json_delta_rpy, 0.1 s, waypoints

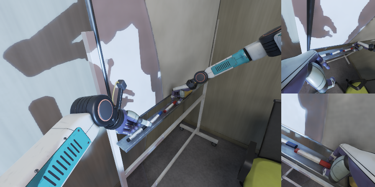R 501 -397 965, 5 31 -95, 100 1 5, 0, tips 15 35 120, 16 65 122, 7 33 70, -8 29 65, -16 31 56. L 400 -8 1109, -49 -68 -54, -84 20 50, 12, tips 15 -26 122, 15 -70 123, 6 -36 87, -8 -31 78, -18 -32 70. Camera 149 247 1419, 64 -62 -47, -72 -69 -7

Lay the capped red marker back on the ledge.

{"right": {"position": {"x": -0.3, "y": 0.0, "z": 4.4}, "rotation": {"roll": -0.5, "pitch": -0.4, "yaw": 0.0}, "grip": 0.03, "thumb": {"thumb_x": 0.0, "thumb_y": -3.8, "thumb_z": 0.2}, "index": {"index_x": -0.2, "index_y": 2.0, "index_z": 0.0}, "middle": {"middle_x": 0.0, "middle_y": -0.4, "middle_z": 0.0}, "ring": {"ring_x": -0.2, "ring_y": 0.1, "ring_z": -1.3}, "little": {"little_x": 0.3, "little_y": 0.0, "little_z": 0.0}}, "left": {"position": {"x": 0.7, "y": 0.8, "z": 0.0}, "grip": 0.14, "thumb": {"thumb_x": 0.2, "thumb_y": 0.0, "thumb_z": -0.2}, "index": {"index_x": -0.2, "index_y": 0.1, "index_z": 0.0}, "middle": {"middle_x": -0.1, "middle_y": -0.1, "middle_z": 0.2}, "ring": {"ring_x": 0.0, "ring_y": 0.1, "ring_z": -0.4}, "little": {"little_x": 0.6, "little_y": -0.4, "little_z": 0.1}}}
